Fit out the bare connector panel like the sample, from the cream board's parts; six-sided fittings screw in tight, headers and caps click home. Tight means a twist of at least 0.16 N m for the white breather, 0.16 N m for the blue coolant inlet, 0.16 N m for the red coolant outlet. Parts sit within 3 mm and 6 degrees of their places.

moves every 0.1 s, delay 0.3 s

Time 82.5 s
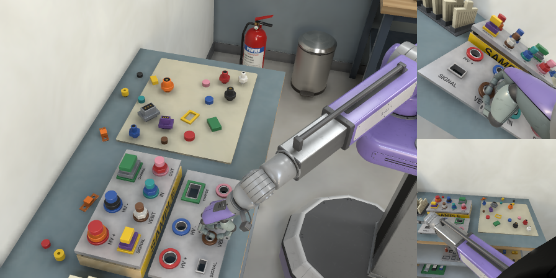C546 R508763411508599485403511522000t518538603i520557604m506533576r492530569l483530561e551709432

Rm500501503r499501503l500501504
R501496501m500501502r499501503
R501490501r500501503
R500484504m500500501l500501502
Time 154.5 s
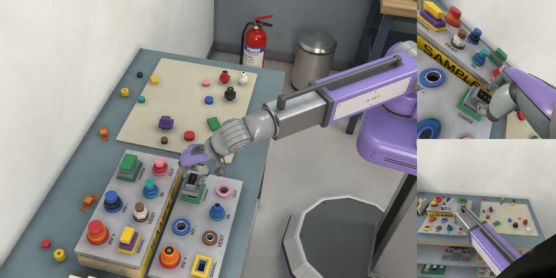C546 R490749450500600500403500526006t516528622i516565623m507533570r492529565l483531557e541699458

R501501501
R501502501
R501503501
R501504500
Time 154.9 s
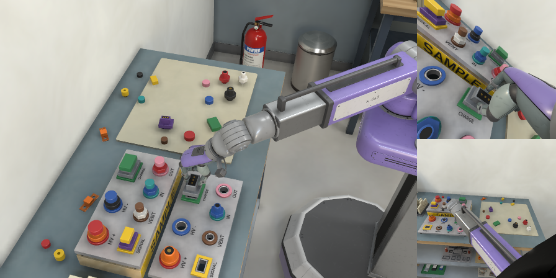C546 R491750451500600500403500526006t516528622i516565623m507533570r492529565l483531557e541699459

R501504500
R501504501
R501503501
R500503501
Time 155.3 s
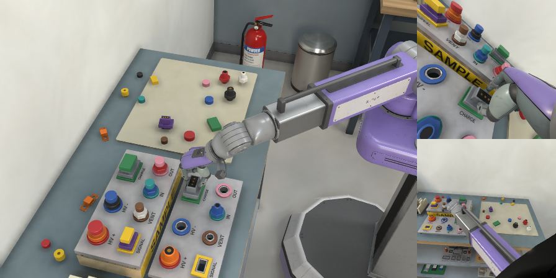C546 R491752451500600500403500526006t516528622i516565623m507533570r492529565l483531557e541701459

hold
R501500501
hold
hold
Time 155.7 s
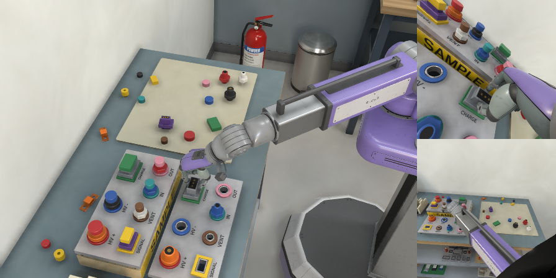C546 R491754451500600500403500526006t516528622i516565623m507533570r492529565l483531557e541702459

R501504501
R501508501
R501511501
R500515501
R500513501t501516495r500500498l501500500
Rt500512497i501486497
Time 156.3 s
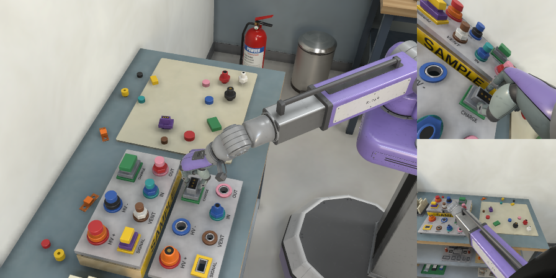C546 R491754451499600500403499526006t516528622i516565623m507533570r492529565l483531557e541703459

R500503501t500504499i500495499r500500499l500500501
R500495501t500500501i501500500r500500501l500500501
R500493501t501499500i501500500
Rt501500500i501500500
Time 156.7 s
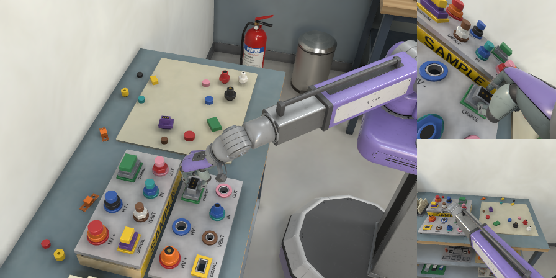C546 R491756451500600500403500526006t516528621i516566623m507533570r492529564l483531556e541704459

Rt501500499i500501500r500500499
Rt500498500i499503500
Rt499495500i499507500m500500504r500500503l500500503
Rt499495500i499505500m500501506r499501506l500499506
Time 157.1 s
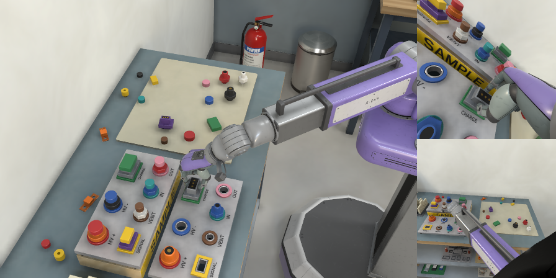C546 R491754451500600500403500526009t516526622i516567623m507533570r492529565l483531557e541703459

Rt499497500m500502511l500501507
R501497501t499500500m500502507l500501504
R501491501m499503505r500501503l500502508
R501484501m499501503r500501503
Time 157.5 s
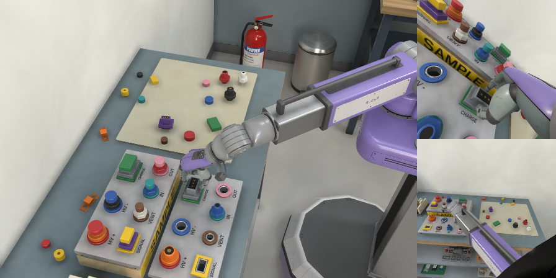C546 R491754451500600500403500526017t515521621i515573623m507533575r492529570l483530561e541702459

R500479502m500501503r500501503
R500477507500499500500m500501505r500501503l500501503
R498479521500497500500t500504500i500497500m500500503
R496483538500494500500t500500501i499500500m500500503
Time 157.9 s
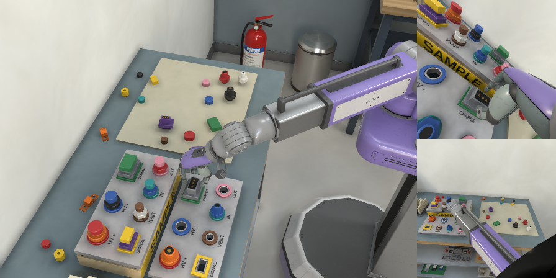C546 R491751451500600500403500526018t515522621i515573623m506536582r492530575l482532567e541700459

R496487555500492500500t500504500i500496500m500500501
R499491566500491500500t500499500i500501500
R503494571500491500500
R506497571500491500500t500498500
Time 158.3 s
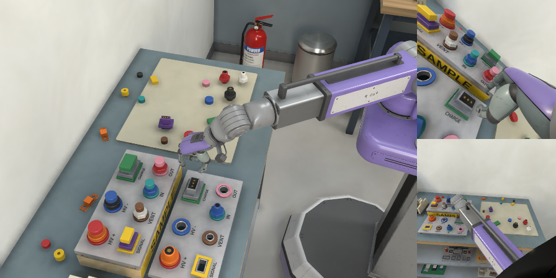C546 R490742459500600500402500521015t515524622i515572623m506536586r492531578l482532570e541693467

R510499572500491500500
R513500570500492500500
R517501569500492500500
R520503569500492500500
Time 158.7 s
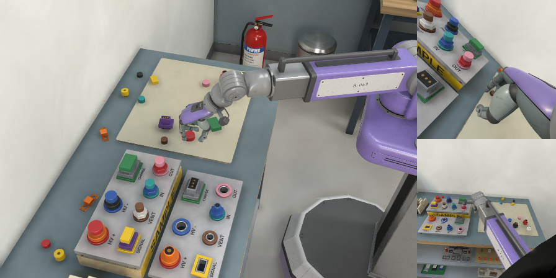C546 R490740487500600500400500508017t515523622i515572623m506536587r492532578l482532570e543691493

R524504568501492500500
R527504566501492500500
R530505565500492500500
R532507562500492500500
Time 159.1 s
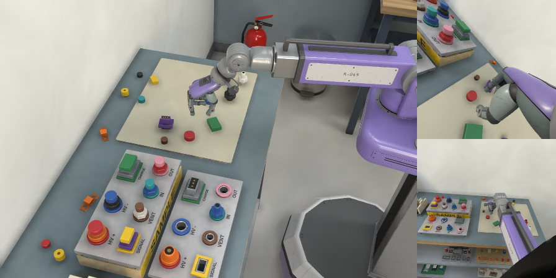C546 R496741516500600499400500496017t515523622i515573623m506536587r492532578l482532570e549692520

R532509556501493500500
R531510548501493499500
R527512538501494499500
R521512527500496500500
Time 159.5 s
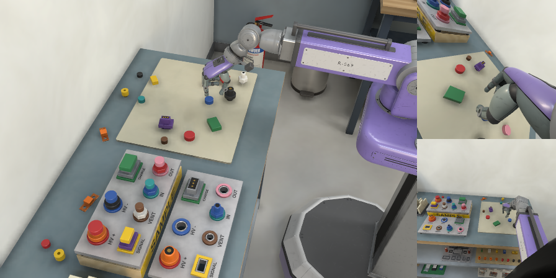C546 R509744546500600499401499483017t515523622i515573623m506536587r492532578l482532570e561695549

R514511517500498500500
R507509509
R502505503
hold
